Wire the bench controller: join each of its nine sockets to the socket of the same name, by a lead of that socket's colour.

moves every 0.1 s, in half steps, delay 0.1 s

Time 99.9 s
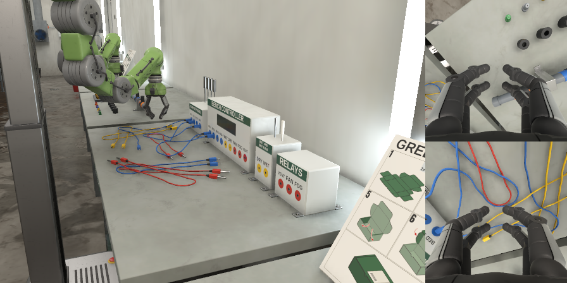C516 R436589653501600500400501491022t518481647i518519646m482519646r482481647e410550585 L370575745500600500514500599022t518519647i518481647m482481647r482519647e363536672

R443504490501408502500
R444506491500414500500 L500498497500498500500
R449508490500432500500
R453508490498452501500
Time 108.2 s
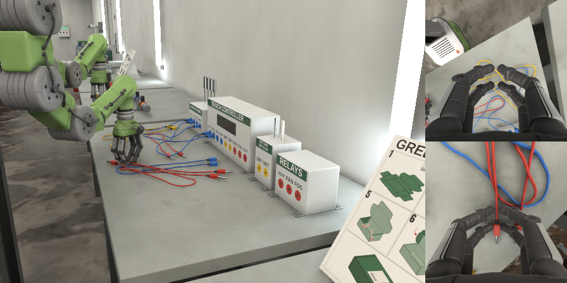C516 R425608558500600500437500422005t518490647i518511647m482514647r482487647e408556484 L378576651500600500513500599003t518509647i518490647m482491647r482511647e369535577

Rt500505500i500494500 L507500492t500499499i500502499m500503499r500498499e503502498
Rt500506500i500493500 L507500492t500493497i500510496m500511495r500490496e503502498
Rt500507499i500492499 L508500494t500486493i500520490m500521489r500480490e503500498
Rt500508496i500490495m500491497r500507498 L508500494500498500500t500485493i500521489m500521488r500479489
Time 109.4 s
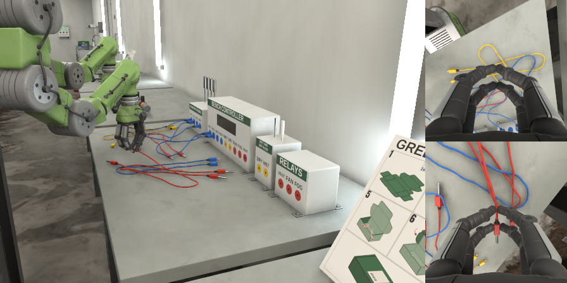C516 R432593551500600500427500432000t519494647i518509648m482512646r482490646e409552480 L394579644500600500506500600000t518506646i518493646m482495647r482507647e373536572

R593484407497552500500 L623508425499482498500e527506476
R592486408497552500500 L619504418499482498500e525512477
R590488410497552500500e507498482 L611500412499482498500e524508475
R589488408497552500500e511504487 L605498403499482498500e523500474
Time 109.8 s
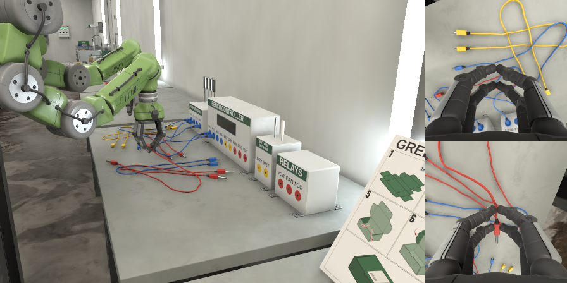C516 R452588532500600501407500463000t519494647i518509648m482512646r482490646e412550471 L420581629499600500493500600000t518506646i518493646m482495646r482507646e379537566

R587490405499550498500 L599496395499482498500e520502473
R582494398499550498500 L591498387499482498500e519502471
R577496395499552498500 L583498380499482498500e516504471
R571498394499552498500 L577498375499482498500e516500471
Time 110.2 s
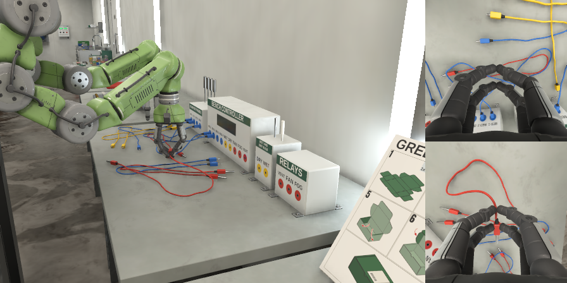C516 R470586513500600500400500499000t519494647i518509648m482512646r482490646e415551466 L442581607499600500480499598000t518506646i518493646m482495646r482507646e383537561

R568500393497552500500 L566498370499482498500e513502471
R567498392497552500500 L554498367499482498500e510500470
R563498390499552498500 L530502362499480498500e498508467
R555500386499550498500 L504506363496480498500t500498499r500497498e478512466
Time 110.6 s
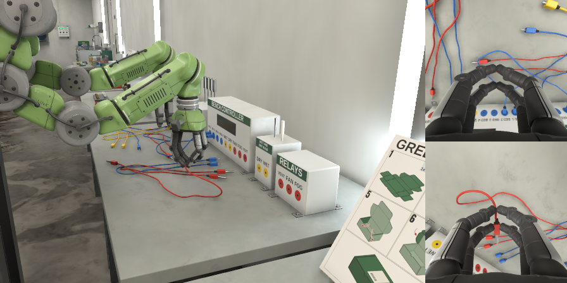C516 R485586491500600500407499536000t518494647i518509648m482512646r482490646e419551462 L456581580499600501467499595000t518506646i518493646m482495646r482507646e386537554

R543500382499550498500 L452512384496482498500i500503499m500503498
R531498379497552500500 L407518409497482500500
R522498377497552500500 L381526428497482500500m500503498
R519496377499550498500e506460471 L374534439498482501500e381536493
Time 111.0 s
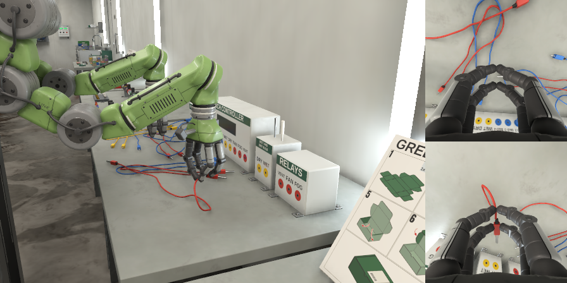C516 R495586466499600501426499567000t518494647i518509648m482512646r482490646e424551457 L449583555500600501454499589000t518506646i518493646m482495646r482508646e373540547

R520498381499550498500e506452471 L383542444498484501500e390544501
R520500389499548498500e505474484 L400546447498486501500e402536512
R517502404497536500500 L423544455498488504500
R515498425497522500500 L445534466
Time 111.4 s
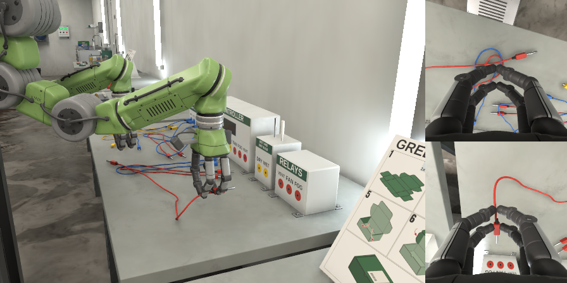C516 R499586441500600501455499589000t518494647i518509648m482512646r482490646e426544451 L425591542501600501444500583000t518506646i518493646m482494646r482507646e349547548

R509498459497510500500 L470520482498498501500
R502500486 L486508495
hold
hold
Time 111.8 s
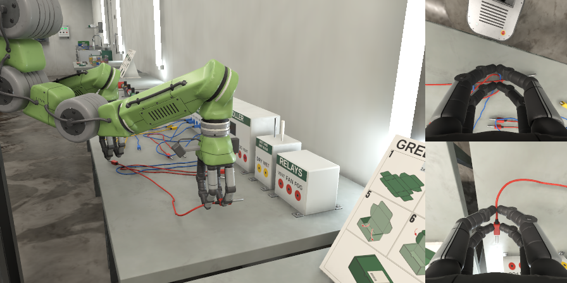C516 R501586431500600500464500593000t518494647i518509648m482512646r482490646e429544447 L417596538500600500442500581000t518506646i518493646m482494646r482507646e342547550

hold
hold
R497498502
L498500501t500497499
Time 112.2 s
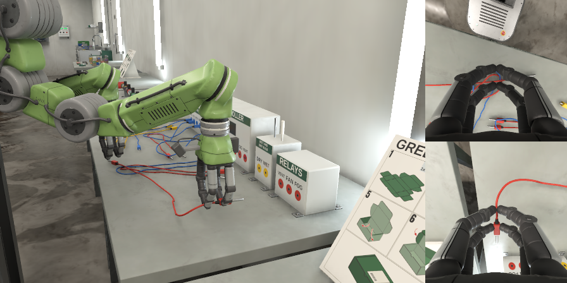C516 R501586431500600500464500593000t518494647i518509648m482512646r482490646e429544448 L417596538500600500442500581000t518506646i518493646m482494646r482507646e342547550

hold
L498500501
hold
Rt500523487
L499508498500494500500
Re500498500 L500526497500484500500e503518500
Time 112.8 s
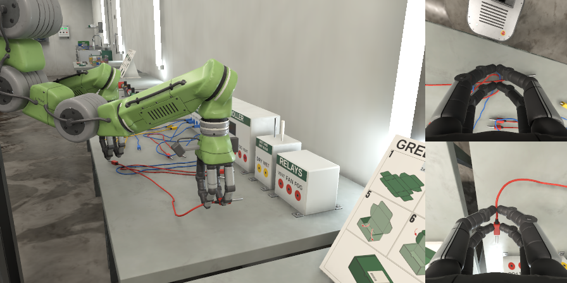C516 R501586431500600500464500593000t518494647i518509648m482512646r482490646e429544448 L417596538500600500442500581000t518506646i518493646m482494646r482507646e342547550

L502536496500476500500
L504538495500474500500
R501498494 L503532498500478500500
R505500479 L500524500
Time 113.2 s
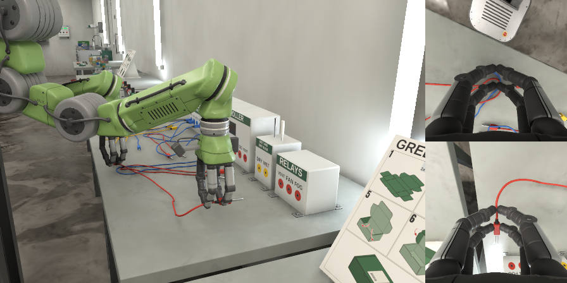C516 R501586431500600500464500593000t518494647i518509648m482512646r482490646e429544448 L418603537500600500430500572000t518506646i518493646m482494646r482507646e343550550

R510498463 L498516501
R516498447 L499512498
R520498436 Li500504498m500504499r500496499
R523498429 L497502500t500490496i500514493m500514494r500486494
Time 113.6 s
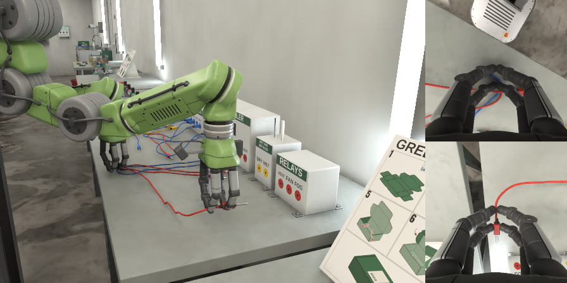C516 R503586424500600500464500593000t518494647i518509648m482512646r482490646e432543445 L419607537500600500427500568000t518506646i518493646m482495645r482507646e343552550

R523498429 Lt500483491i500524486m500523487r500476487
R521498427 Lt500481489i500528483m500527483r500473483
R521496427 L498500501t500481489r500473484
R523496429 Li500527484
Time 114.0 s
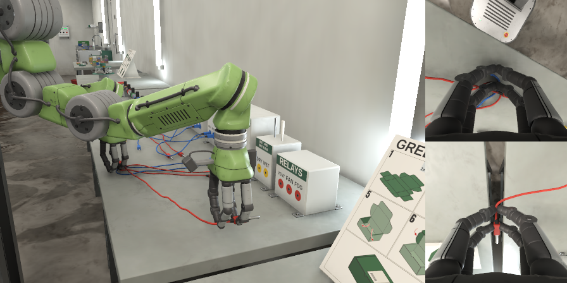C516 R509586408499600500464500593000t518494647i518509648m482512646r482490646e440540438 L419607537500600500427500568000t518504645i518494645m482496645r482506645e343552550

R523496426
R521496427 Lt500481490m500528484
R523496429 Li500528484r500473485
R523496429
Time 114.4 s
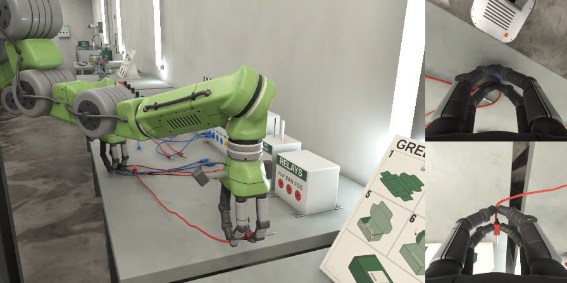C516 R514586393499600500464499593000t518494647i518509648m482512646r482490646e447536429 L419607537500600500427500568000t518504645i518494645m482496645r482505645e343552550

R521496430 Lm500528483r500472484
R518496437 Li500528483
R516496447
R511496455499502498500
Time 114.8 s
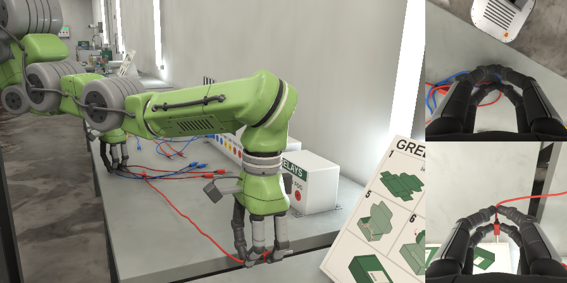C516 R519586378499600500464499593000t518494647i518509648m482512646r482490646e455530419 L419607537500600500427500568000t518504646i518494646m482496646r482505646e343552550

R508496470
R502496486499500498500
hold
hold
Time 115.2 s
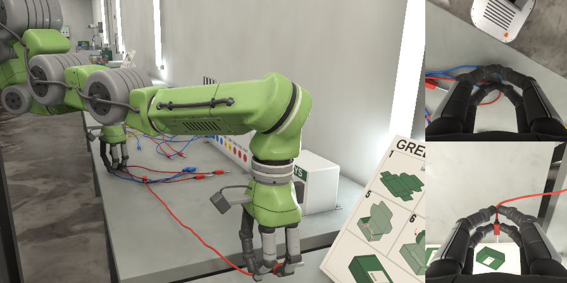C516 R521586371499600500465500594000t518494647i518509648m482512646r482490646e458526415 L419607537500600500427500568000t518504646i518494646m482496646r482505646e343552550

hold
hold
hold
hold
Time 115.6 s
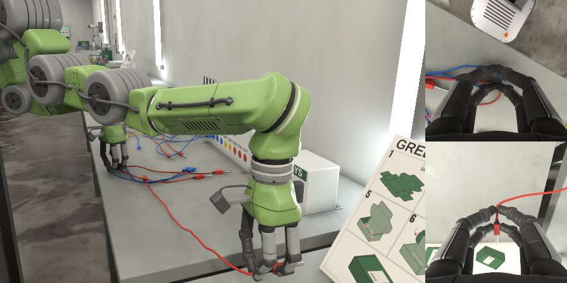C516 R521586371500600500465500594000t518494647i518509648m482512646r482490646e457526415 L419607537500600500427500568000t518504646i518494646m482496646r482505646e343552550

hold
hold
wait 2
L497474502500510500500t500483490i500525485m500526484r500475485
L497450502498526501500t500494496i500512493m500512493r500488493
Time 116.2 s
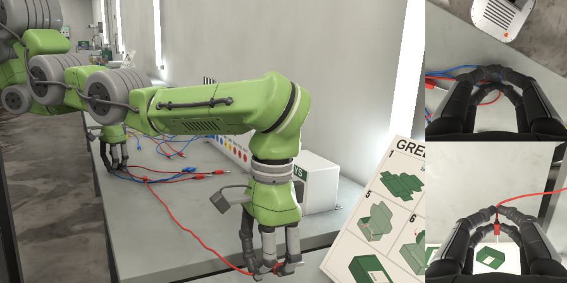C516 R521586371500600500465500594000t518494647i518509648m482512646r482490646e457526415 L419607537500600500427500568000t518504646i518494646m482496646r482505646e343552550

L503446498498554504500t500509500i500495499m500493499r500506499
L513456491496578505500t500514501i500487501m500486501r500513501
L523474484496590508500t500512501m500487501
L531490478497592510500
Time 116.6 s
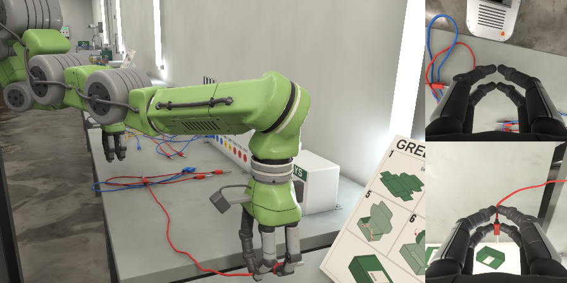C516 R521585371500600500465500594000t518494647i518509648m482512646r482490646e457526415 L420598536498600499456500590006t518512646i518490645m482490645r482511645e347549550

L537496476499592508500
L538498475500590507500
L538498475502588506500m500499500e558494488
Re502496499 L537500473502586506500e552480487
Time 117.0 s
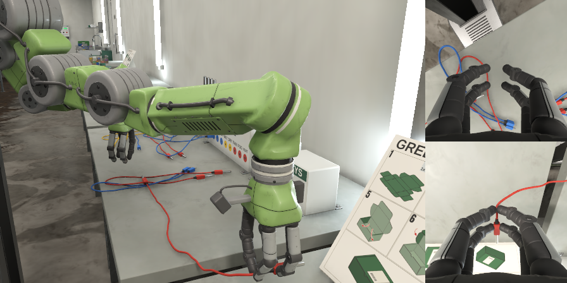C516 R521586371500600500465500594000t518494647i518509648m482512646r482490646e457526415 L427596531491600502522500597021t518519647i518482647m482482646r482518647e360550548

L532500476502572503500
L524500482502554503500
L513498491501530502500
L503498498
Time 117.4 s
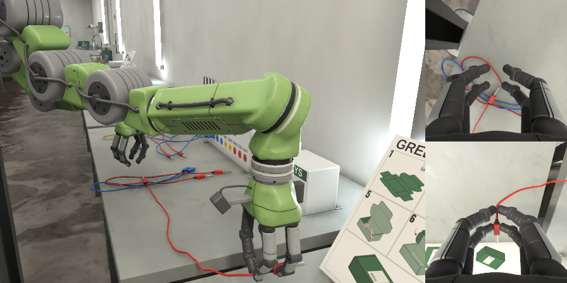C516 R521586371500600500465500594000t518494647i518509648m482512646r482490646e457526415 L435596526490599510569500573021t518519647i518482647m482481647r482519647e369548545

hold
R497496502
hold
hold
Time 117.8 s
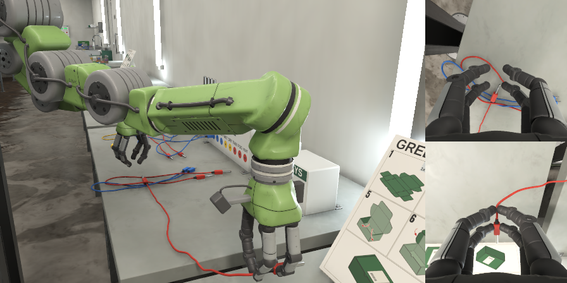C516 R521585371500600500465500594000t518494647i518509648m482512646r482490646e457526415 L435596526490599510572500569021t518519647i518482647m482481647r482519647e370548545

L501502482501474502500
L506504464502444503500
L508504450505424506500
L510504446503414508500
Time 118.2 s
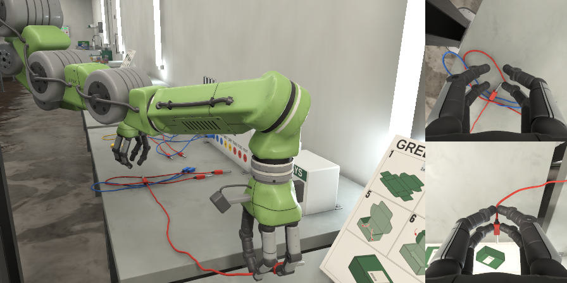C516 R521585371500600500465500594000t518494647i518509648m482512646r482490646e457526415 L436597522487599509557500582021t518519647i518482647m482481647r482519647e373546544

L510506443501410509500
L513506443500412507500
L514504448500418507500
L511506457498430507500
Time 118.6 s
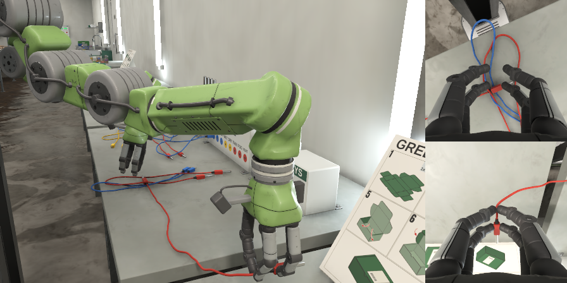C516 R521586371500600500465500594000t518494647i518509648m482512646r482490646e457526415 L439598509477597500497500600021t518519647i518482647m482481647r482519647e381540540

L507518475497458502500
L501528492
L498526501
L497518502
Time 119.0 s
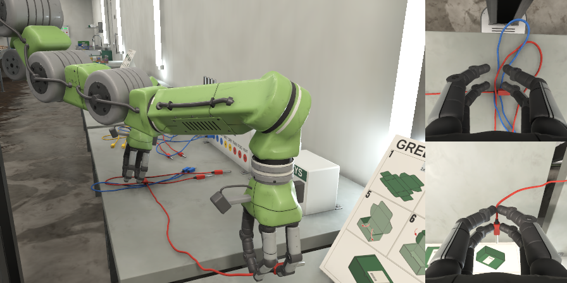C516 R521585371500600500465500594000t518494647i518509648m482512646r482490646e457526415 L440602503476597491464500593021t518519647i518481647m482481647r482519647e384539538

L497510502
hold
L498500501500500500500
hold
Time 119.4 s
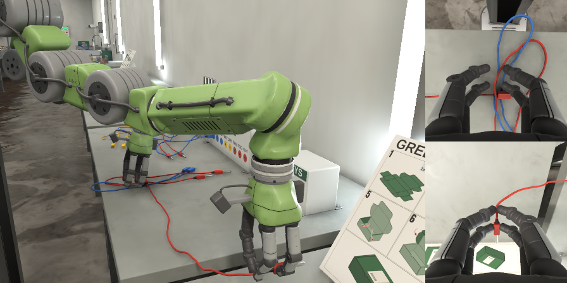C516 R521585371500600500465500594000t518494647i518509648m482512646r482490646e457526415 L440605503476597491465500593021t518519647i518481647m482481647r482519647e384541539

hold
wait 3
L496500501
hold
L497498502
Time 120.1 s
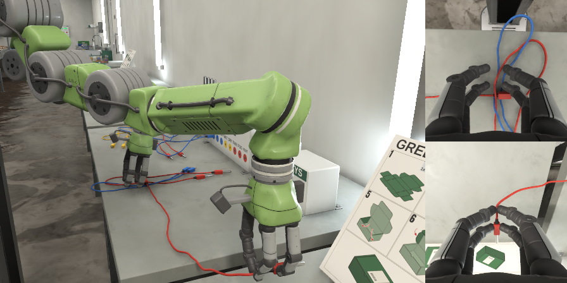C516 R521585371500600500465500594000t518494647i518509648m482512646r482490646e457526415 L440605503476597491464500593021t518519647i518481647m482481647r482519647e384541539

hold
hold
L497502500t500497500i500503500m500503500r500497500
L499504498t500495500i500505500m500505500r500495500
Lt500495500i500506500r500495500
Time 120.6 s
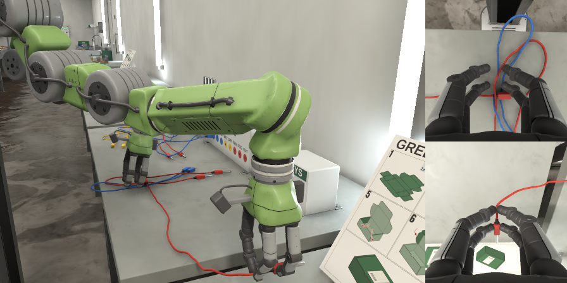C516 R521585371500600500465500594000t518494647i518509648m482512646r482490646e457526415 L440605503476597491464500593018t518517647i518483647m482482647r482517647e384541539

Lt500495500i500506500m500505500r500494500
Lt500495500i500506500m500505500r500494500
Lt500495500i500506500m500505500r500494500
Lt500495500i500506500m500505500r500494500
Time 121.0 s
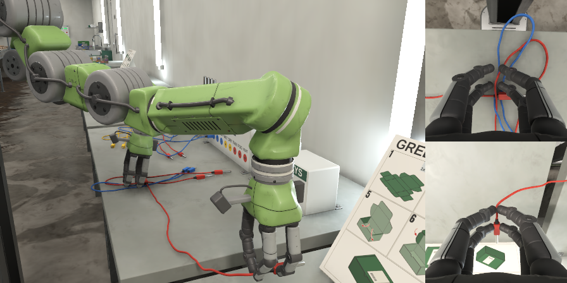C516 R521585371500600500465500594000t518494647i518509648m482512646r482490646e457526415 L440605503476597491464500593005t518510647i518490647m482488647r482510647e384541538

Lt500495500i500506500m500505500r500494500
Lt500495500i500506500m500505500r500494500
Lt500495500i500507499m500507499r500493499
Lt500494499m500508498r500493498
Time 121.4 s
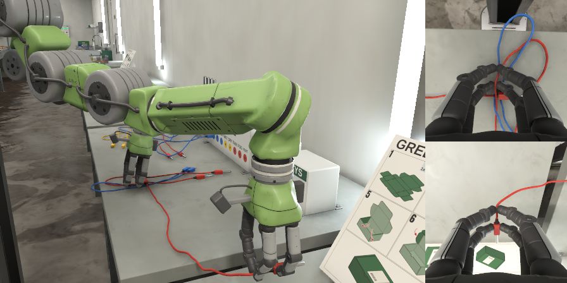C516 R521585371500600500465500594000t518494647i518509648m482512646r482490646e457526415 L440605503476597491464500593000t518506648i518494648m482490648r482507648e384541538

Lt500495498i500508497m500508497r500492497
Lt500488494i500518491m500517492r500482491
L497496502t500482490i500528484m500527485r500472484
L499482508t500477486i500534478m500534479r500465478
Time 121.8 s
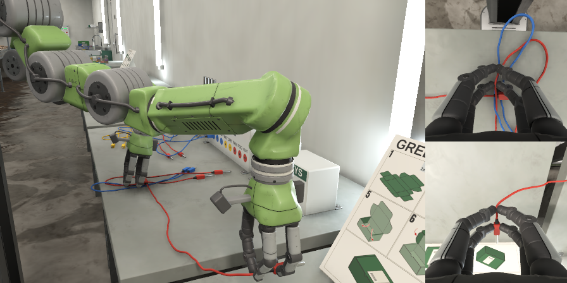C516 R521585371500600500465500594000t518494647i518508648m482512646r482490646e457526415 L440605503476597491464500593000t518505647i518494648m482491648r482507649e384541538

L499466516t500478487
L501460522
L499468526e499494506
L499482518e500502503
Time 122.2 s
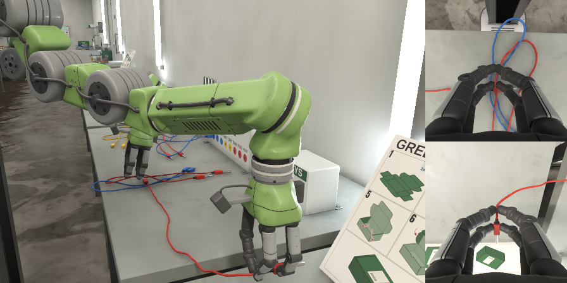C516 R521585371500600500465500594000t518494647i518508648m482512646r482490646e457526415 L441599506476597491464500593000t518504647i518494648m482491648r482507648e383538539

L498494507e503502500
Le503498498
hold
hold
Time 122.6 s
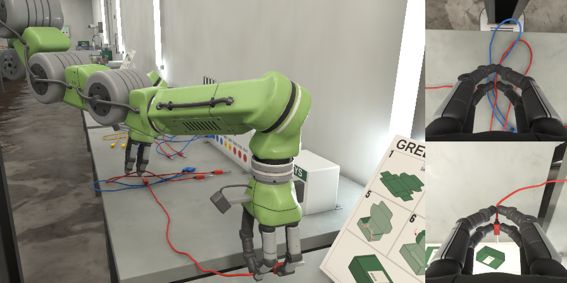C516 R521585371500600500465500594000t518494647i518508648m482512646r482490646e457526415 L441598508476597491464500593000t518504647i518494648m482491648r482507648e383539540

hold
L497498502
hold
hold
hold
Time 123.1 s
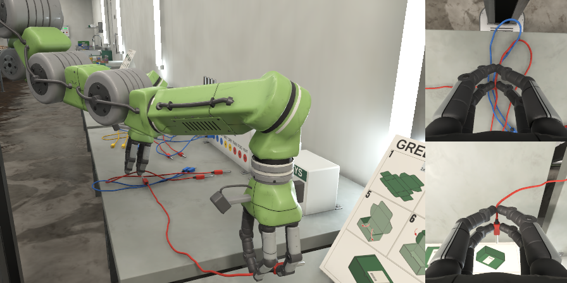C516 R521585371500600500465500594000t518494647i518508648m482512646r482490646e457526415 L441598508476597491464500593000t518504647i518494648m482491648r482507648e383538540

hold
hold
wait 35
R497494500 L497500502
R499480488 L495500511
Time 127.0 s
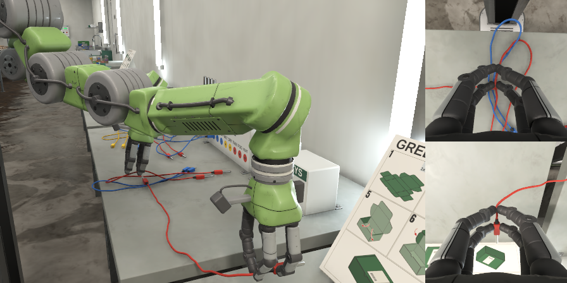C516 R521585371500600500465500594000t518494647i518508648m482512646r482490646e457526415 L441598508476597491464500593000t518504647i518494648m482491648r482507648e383538540

R500464476 L493500518
R500456470 L494500522
R499454468 L492500523
R499452468 L492502523
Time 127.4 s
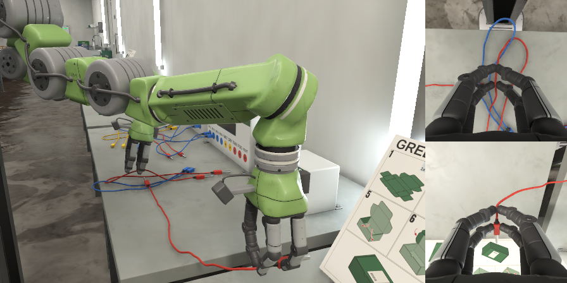C516 R522579366500600500465500594000t518494647i518508648m482512646r482490646e459521412 L440598511476597491464500593000t518504647i518494648m482491648r482507648e382539541

R499452468 L493500520
R500454470 L495500514
R502452469
R500454470
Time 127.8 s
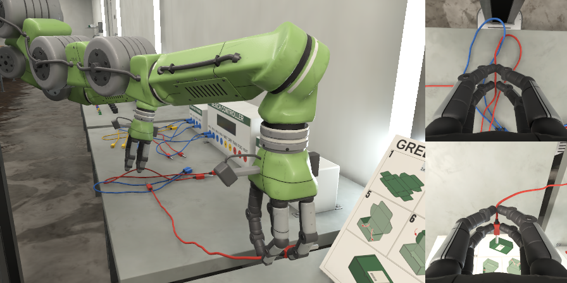C516 R523569359500600500465500594000t518494647i518508648m482512646r482490646e461512407 L439598514476597491464500593000t518504647i518494648m482491648r482507648e380539542

R498462474
R498476487
R498488497
hold
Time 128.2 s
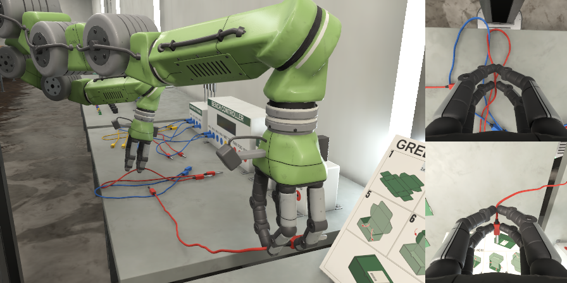C516 R523563354500600500465500594000t518494647i518508648m482512646r482490646e463503403 L439598514476597491464500593000t518504647i518494648m482491648r482507648e380539542

hold
hold
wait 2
R494498502
hold
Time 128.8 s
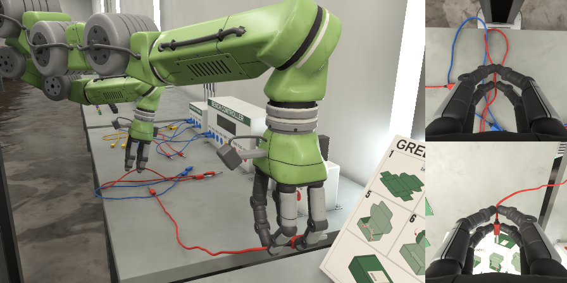C516 R523563354500600500465500594000t518494647i518508648m482512646r482490646e463503403 L439598514476597491464500593000t518504647i518494648m482491648r482507648e380539542

hold
hold
R495496504
hold
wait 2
